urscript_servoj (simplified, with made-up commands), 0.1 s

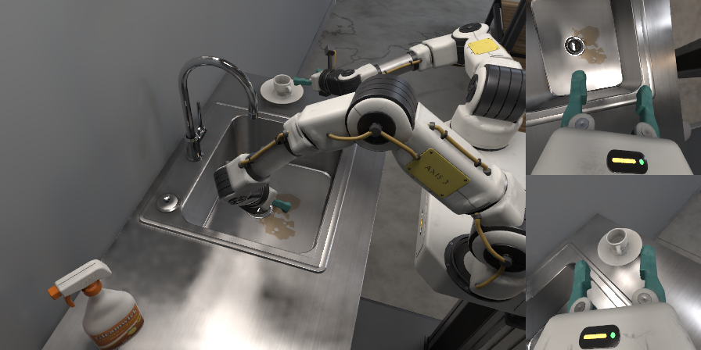R joints 89 97 68 116 3 -65 98, 509 -431 151, 71 -57 -41, -62 -78 -1, 72. L joints -10 51 -11 89 -131 -66 -141, 477 55 151, -23 -56 -80, -93 37 0, 72. Torso joints 838. Camera 309 633 903, 21 -63 -75, -95 -31 0
right: servoj([1.5512, 1.6934, 1.1791, 2.0233, 0.0438, -1.1304, 1.7155])
right: rq_move(0)
left: servoj([-0.1800, 0.8927, -0.1976, 1.5589, -2.2872, -1.1458, -2.4645])
left: rq_move(0)
set_torso([0.838])

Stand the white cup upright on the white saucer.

halt
